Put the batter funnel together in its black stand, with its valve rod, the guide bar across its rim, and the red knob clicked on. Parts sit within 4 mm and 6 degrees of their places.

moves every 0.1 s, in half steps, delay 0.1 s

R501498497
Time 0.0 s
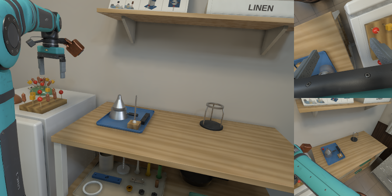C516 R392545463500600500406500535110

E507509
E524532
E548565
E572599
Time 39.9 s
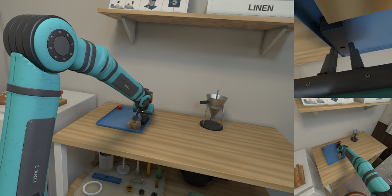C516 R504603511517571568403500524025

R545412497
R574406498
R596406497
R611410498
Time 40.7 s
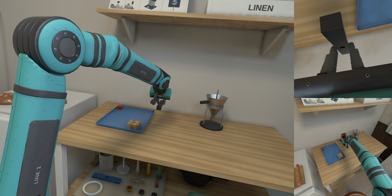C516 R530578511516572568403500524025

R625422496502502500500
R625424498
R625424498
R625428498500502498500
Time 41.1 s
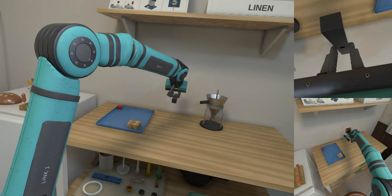C516 R550566511517571568403500524025

R627430497
R629432497
R630434498
R631436498
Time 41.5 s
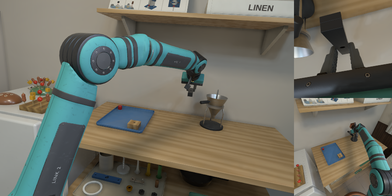C516 R571555511517572567403500525025

R634440499502502500500
R630450498
R623464497
R603480498
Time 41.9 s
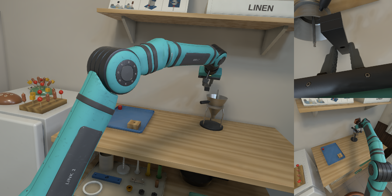C516 R592547511518572568403500525025

R578500498
R547508498
R524508498
hold
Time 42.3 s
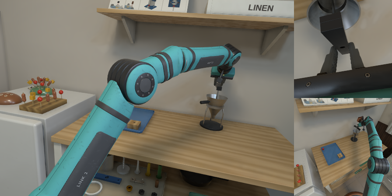C516 R605547511518571568403500525025

hold
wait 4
R496496499
R494496500
hold
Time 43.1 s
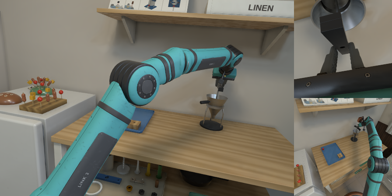C516 R606547511518571568403500526025

hold
hold
hold
R496506499
R496518499498502501500
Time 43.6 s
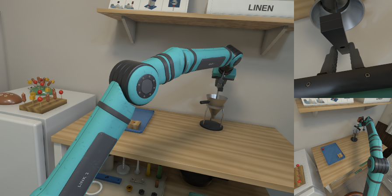C516 R605547511518571568403500526025

R496530499
R496538499
R498540499500500500500
R498538499
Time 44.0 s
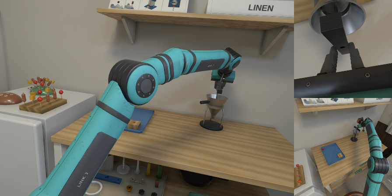C516 R605552511518572567404500526025

R498534499
R498528499
R498524499
R498520499
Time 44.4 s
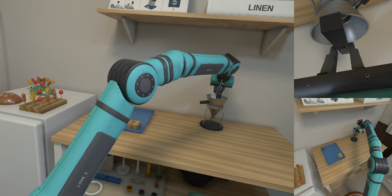C516 R605558511518572567403500526025

R498514499
hold
hold
hold
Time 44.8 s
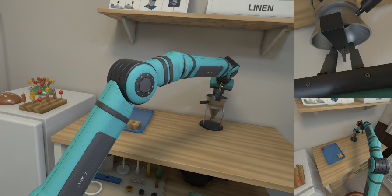C516 R605561511518572567403500526025

R498498499500500500516
hold
hold
hold
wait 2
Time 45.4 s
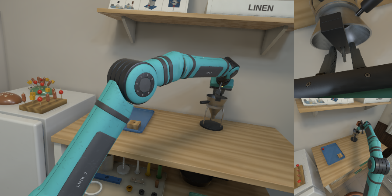C516 R605561511518572567403500526041

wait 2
R490474480
R483452461500498500500
R465428454498490499503
R445422463494480500505
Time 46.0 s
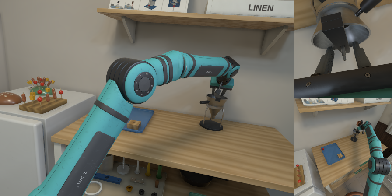C516 R604557508518572567403500526042

R411438492490468501500
R380460515490462500500
R358486534490458500500
R350504541490460499503
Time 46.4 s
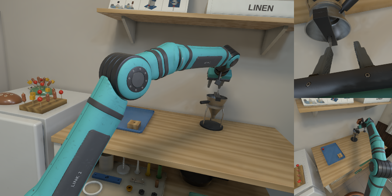C516 R590549507507575566400501510046

R348516542492462501500
R348526544494462500500
R350532544496464502500
R349534545496464502503
